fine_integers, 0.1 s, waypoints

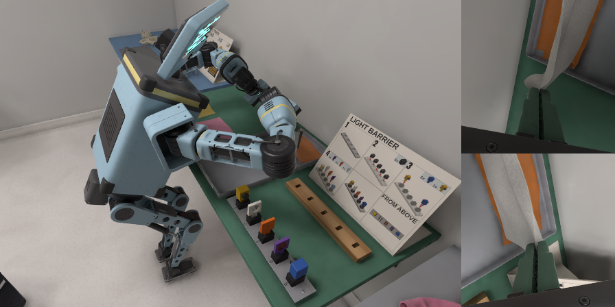R 557 -252 175, 64 -1 -77, 77 0 64, 2. L 555 -39 178, 65 0 -76, -76 -1 -65, 2. Base. Camera -128 -1025 830, 35 70 -62, 89 -45 0
55704,-25204,17535,18210,18146,6389,235,55464,-3928,17794,-18213,18040,-6708,166,0,0,0

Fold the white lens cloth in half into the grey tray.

55717,-25114,17561,18242,18229,6269,0,55480,-3839,17800,-18212,18098,-6609,83,18,-980,-11
